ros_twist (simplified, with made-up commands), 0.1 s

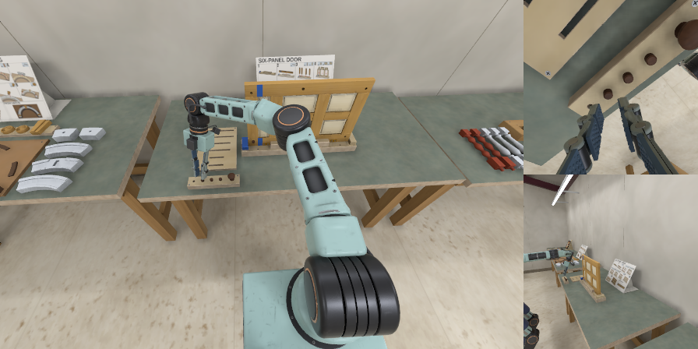R 521 341 76, -30 17 -94, -49 -87 0, 24. Base. Camera -6 129 729, 61 -5 -79, -8 -100 0

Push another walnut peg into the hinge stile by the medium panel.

twist: {linear: {x: 0.000, y: 0.000, z: -0.035}, angular: {x: 0.00, y: 0.00, z: 0.00}}
gripper: {position: 0.024}
cmd_vel: {linear: {x: 0.000, y: 0.000}, angular: {z: 0.00}}
